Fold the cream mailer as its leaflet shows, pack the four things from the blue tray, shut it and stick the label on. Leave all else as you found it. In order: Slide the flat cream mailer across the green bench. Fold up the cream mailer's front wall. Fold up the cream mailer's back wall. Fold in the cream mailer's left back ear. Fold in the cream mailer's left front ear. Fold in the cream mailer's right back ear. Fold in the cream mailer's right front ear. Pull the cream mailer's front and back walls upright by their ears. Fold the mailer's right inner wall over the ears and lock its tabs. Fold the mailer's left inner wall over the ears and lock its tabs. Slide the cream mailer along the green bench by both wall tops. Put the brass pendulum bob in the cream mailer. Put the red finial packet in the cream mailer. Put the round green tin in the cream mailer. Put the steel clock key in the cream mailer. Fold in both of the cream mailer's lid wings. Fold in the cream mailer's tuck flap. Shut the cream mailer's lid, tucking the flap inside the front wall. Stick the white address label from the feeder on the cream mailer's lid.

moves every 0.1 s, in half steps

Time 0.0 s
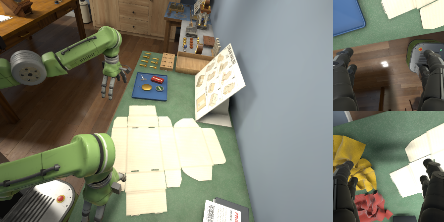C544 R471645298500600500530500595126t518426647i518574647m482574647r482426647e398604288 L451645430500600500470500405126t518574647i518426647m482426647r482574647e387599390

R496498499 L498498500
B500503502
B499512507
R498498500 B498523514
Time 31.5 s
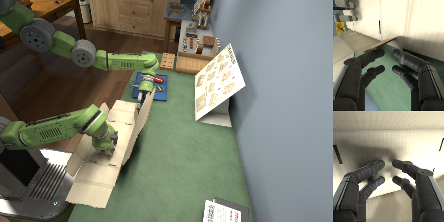C544 R458664358505595530513470594013t519486646i518515647m482515647r482485646e381622332 L487661407493566425510575566013t519515647i518485646m482485646r482515647e418607439

L440506472515506507500
L444504468514502502500
L443504464512502500500
L443504464512502498500
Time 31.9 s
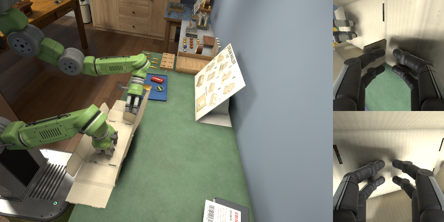C544 R458664358505595530513470594013t519486646i518515647m482515647r482485646e381622332 L474662401491574433510567573013t519515647i518486646m482485646r482515647e405616434

L445502462512502498500
L456500462512500500500
L475500457512500500500m500499501
L494500454520502499500
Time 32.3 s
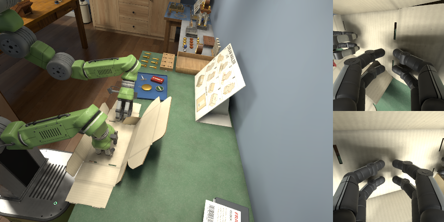C544 R458664358505595530513470594013t519486646i518515647m482515647r482485646e381622332 L466662393493581441511559580013t519515647i518485646m482486646r482515647e395620428

L507504459539502496500
Rt499485505 L514502464550500492500m500498501
L518502466548500492500
L510500479535500496500
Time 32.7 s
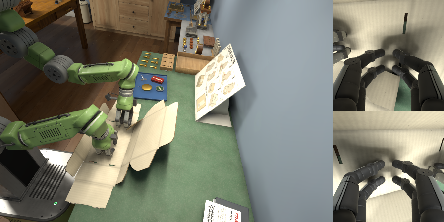C544 R458664358505595530513469594013t519486646i518515647m482515647r482485646e381622332 L469663387497596471513529595013t519515647i518485646m482486647r482515647e397618420

L480496501510500500500
L455490525490500500500e456518519
L451486549481500503500e454520533
L463482565479500505500
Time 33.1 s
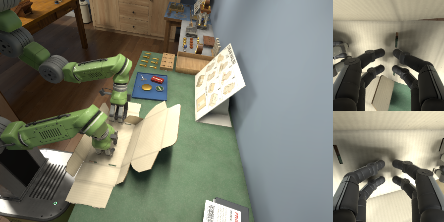C544 R458664358505595530513469594013t519486646i518515647m482515647r482485647e381622332 L461660394496594465513535593013t519515647i518485646m482485647r482515647e391620422

Rr500491503 L476478581477500504500
L480478594475502504500m500501500
L477484598471502505500
Rt499485504e492510499 L468494596462502508500e488472545
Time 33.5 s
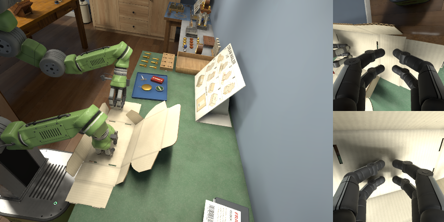C544 R458664358504595530513469594013t519486646i518515647m482515647r482485647e381622332 L456656413493584447512553584013t519515647i518485646m482485647r482515647e386619431

L453510587448500509500
L437520571442500508500
L419520545454500506500
L416514514471500503500
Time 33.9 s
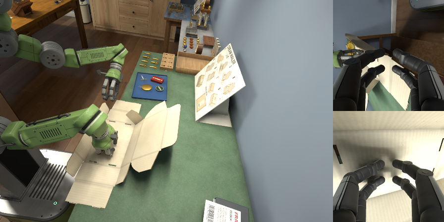C544 R458664358505595530513470594013t519486646i518515647m482515647r482485647e381622332 L441659426490560420508580559013t519515647i518485646m482485647r482515647e382613439

L431510478486502502500
L452506449496502501500
Rt498486504 L475504433
L496502440
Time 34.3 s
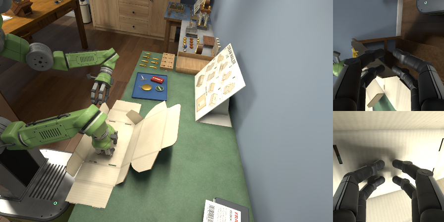C544 R458664358505595530513469594013t518486646i518515647m482515647r482485647e381622332 L432660415489557418508582556013t519515647i518485646m482485647r482515647e371614434

L521502473
Rt499486504 L539504498504500501500
L551504500510500500500
L552502493514500498500
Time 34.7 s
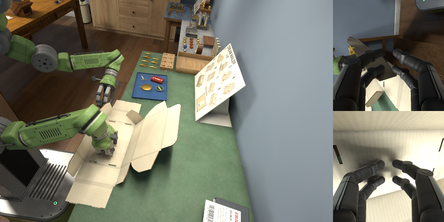C544 R458664358505595530513470594013t518486646i518515647m482515647r482485647e381622332 L440661414489560421509580560013t519515647i518485646m482485647r482515647e376616434

L552502482517498497500m500500499
L547502473519498497500
L540502466517500497500
L537502462515500496500m500499500
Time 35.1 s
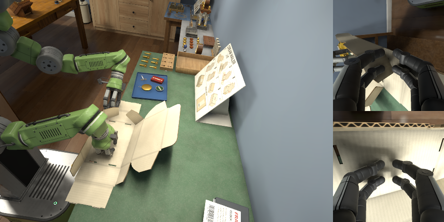C544 R458664358505595530513470594013t518486646i518515647m482515647r482485647e381622332 L450661408490569429510572569013t519515647i518485646m482486646r482515647e381617433

L538502456514498498500
L541502452514498498500
L542500452515498496500m500498501
Rr500492503 L534500453515500496500
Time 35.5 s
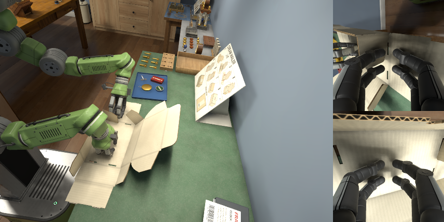C544 R458664358505595530513470594013t518486646i518515647m482515647r482485647e381622332 L458662399491577437511564576012t519515647i518486646m482485647r482515647e387617431

L514500452514500498500m500499501
Rt500487504 L495500455521498497500
L482502462539498494500i500498501m500501500
L477502470552500493500
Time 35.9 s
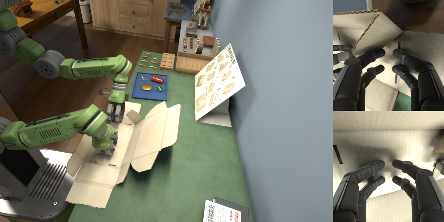C544 R458664358505595530513470594013t518486646i518515647m482515647r482485646e381622332 L457663391494589456512545589013t519515647i518486647m482484647r482515647e386617425

L474502473548500492500
L479502480536500494500i500498500
L489502490519500497500
hold
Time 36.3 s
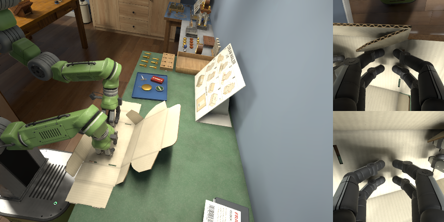C544 R458664358505595530513469594013t518486646i518515647m482515647r482485646e381622332 L454663388498597476514524596014t519515647i518485647m482485647r482515647e382617421

hold
L500500500
Rr500491504
L507500493
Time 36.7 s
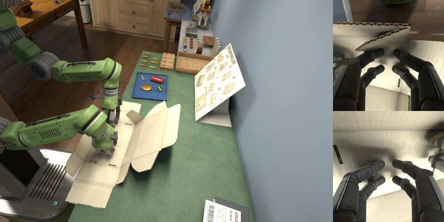C544 R458664358505595530513470594013t518486646i518515647m482515647r482485647e381622332 L454663388497597476513524596014t519515647i518484647m482485647r482515647e382617421

L524496480i500500501
L538494468500500502500
L542492465498500502500
Rr500490503 L538492470i500501500
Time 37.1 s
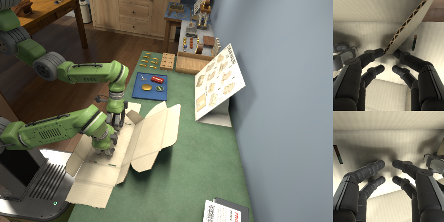C544 R458664358505595530513469594013t518486646i518515647m482515647r482486647e381622332 L461662382496597475513525596015t519515647i518484648m482485647r482515647e390614418

L528494478i500501499
R494512497 L516496487
R495498495 L507498495
R494478477504500501500 L497498491498500500500
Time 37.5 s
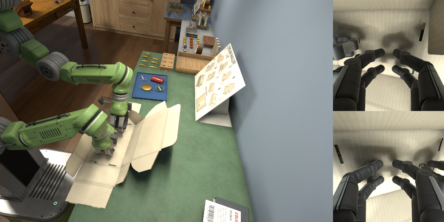C544 R458663357504595530513469594019t518480648i518515647m482515647r482480649e381622332 L465661380496597475513526596014t519515647i518485647m482485647r482515647e394613416

R494450442516500499500 L484498475494500499500
R497436410527500496500t500501500r500503499 L474502459494500499500
R499448388531498495500t500509498r500507498 L475508457494500499500
R504468379531498495500t500510497r500508497 L481516466494500501500
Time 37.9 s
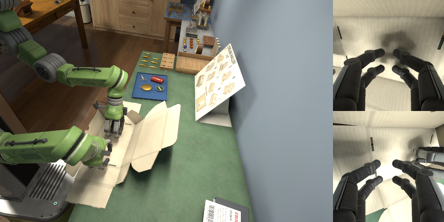C544 R458652337507587549512451586019t518480648i518515647m482515647r482481648e381619323 L460662371496596471513530595014t519515647i518485647m482485647r482515647e391614415

R516480379529500497500 L491526482
R535486386525500496500t500503499 L497526495
R558492398519500497500
R578498422513502496500 L496518499t500504502
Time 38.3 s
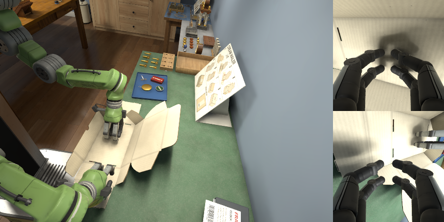C544 R467649315508577564510436576014t518485647i518515647m482515647r482485646e391612309 L460664370497595470513531594009t519511644i518485647m482485647r482512645e391615415

R599504454511502494500 L496516499
R602514487514504488500 Lt499506503r500504502
R585524514518510477500 Lt499507504r500505502
R557536532519512469500 Lt499508504
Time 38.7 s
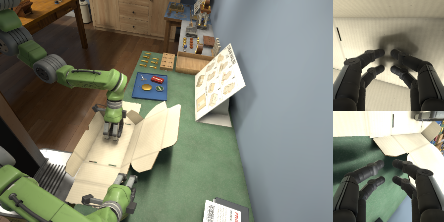C544 R487653313519566573504425566014t518485647i518515647m482515647r482485646e406603300 L460664370496595470513530594009t519511645i518485647m482485647r482512645e391615415

R534546540517512470500 Lt499509504r500506503
R516544537512510480500 Lt499510504r500506503
R504526523 Lr500507503
R502508511501502496500 Lt499511505
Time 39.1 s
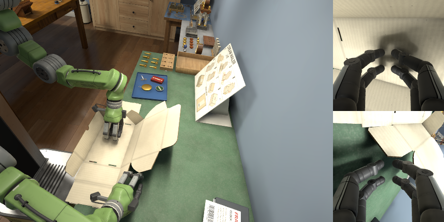C544 R490659318530557577498420560014t518485647i518515647m482515647r482485646e403608302 L460664370496595470513530594010t519512645i518485647m482485647r482513646e391615415

hold
Lt499511504r500507502
R500502502 Lt499512504r500507502
hold
R502502502 Lt499513504r500507502
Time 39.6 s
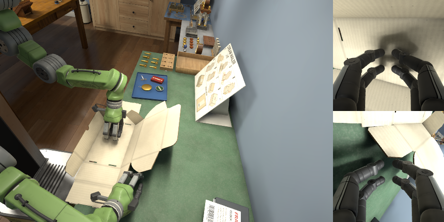C544 R490659319530557577498420560014t518485647i518515647m482515647r482485646e403608303 L460664370496595470513530594011t519513646i518485647m482485647r482514646e391615415

R503504505
Lr500507502
Lt499513504
Lt499514505r500507503
hold
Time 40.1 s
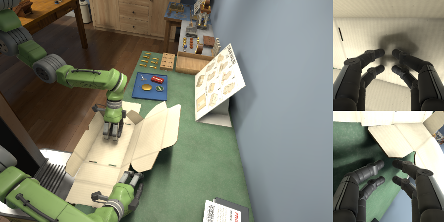C544 R491660319530557577498420560014t518485647i518515647m482515647r482485646e403608303 L460664370496595470513531594012t519514646i518485647m482485647r482515647e391615415

R492500497499498504500
R478502488498496510500 Lt499514504r500507502
R462502485497494516500
R446504493495492519500 Lt499515504
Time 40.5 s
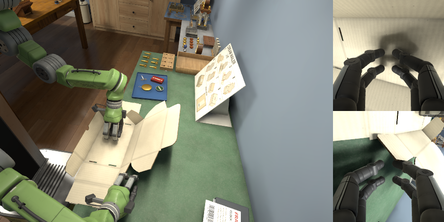C544 R484660317523560577503421561015t518485647i518515647m482515647r482485646e402608302 L460664370496595470513531594012t519514646i518485647m482485647r482515647e391615415

R440506506490492521500
R439506522488492520500
R443506535489492516500i500499500 Lr500507502
R450504542488496510500
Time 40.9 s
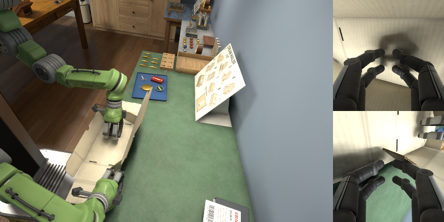C544 R471661321511569572510427568014t518485647i518515646m482515647r482485646e395614307 L460664370496595470513531594013t519514646i518485647m482485647r482515647e391615415

R456504547487498504500e455538537 Lt499514504
R455504549488498502500e453536537
R455502549488498502500e453530537
R457502550487498504500
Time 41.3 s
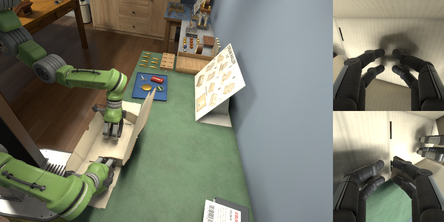C544 R462662331510576564510435575013t518485647i518514646m482515647r482485646e384622315 L460664370496595470513531594013t519514646i518485647m482485647r482515646e391615415

R467502549487498504500 Lt498513504
R488500549489500502500i500501500
R507502544479500503500
R520502536460498507500 Lr500507503
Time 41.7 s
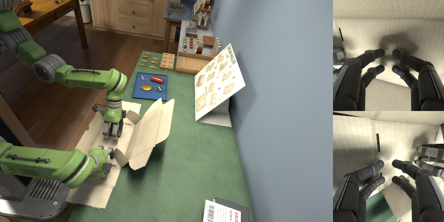C544 R460663340508585552512447584014t518485647i518515646m482514646r482485646e380624321 L460664370496595470513531594013t518514646i518485647m482485647r482515646e391615415

R525502531448500507500
R528502527450500506500
R511500518469500505500m500502500
R475496502494500501500
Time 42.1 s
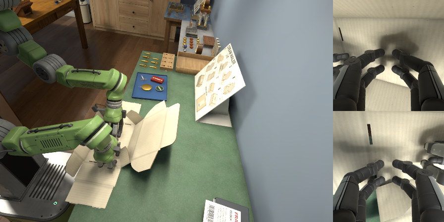C544 R463663344504596526513474595014t518485647i518515647m482515646r482485646e386620328 L460664370496595469513531594012t518514646i518485647m482485647r482515646e391615415

R448490483511500498500 Lt499513505
R441484464519500497500m500501501
R447480444523500498500
R454478425523500498500m500499500
